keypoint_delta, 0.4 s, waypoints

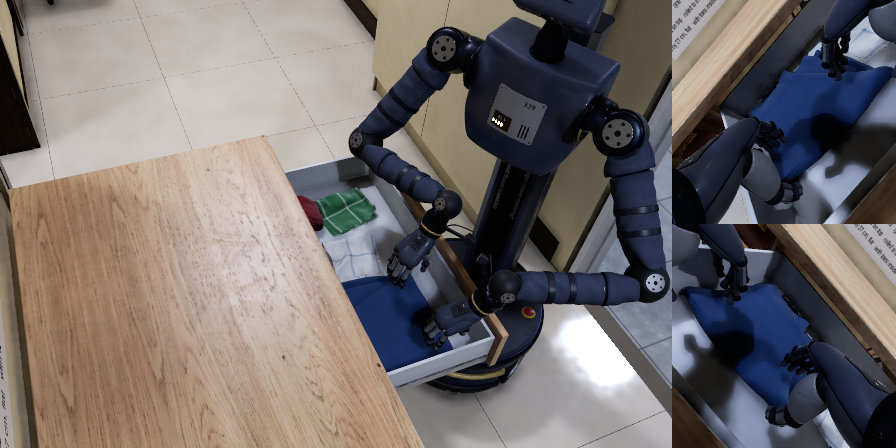R 284 1337 1038, 5 100 4, -78 7 -62, 64, tips 15 7 124, 21 86 126, 4 86 125, -12 87 122, -28 89 109. L 354 1337 867, 6 100 0, 99 -7 11, 65, tips 15 -7 124, 21 -86 125, 4 -86 125, -12 -86 122, -26 -83 111. Base. Camera 2046, 5 74 67, 100 -6 0

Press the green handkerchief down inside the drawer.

R416394533478511491483492472t500500500i500500500m500500500r500500500l500500500 L496403480479507505481492489t500500500i499499499m501500500r500500500l499496499 B500500500
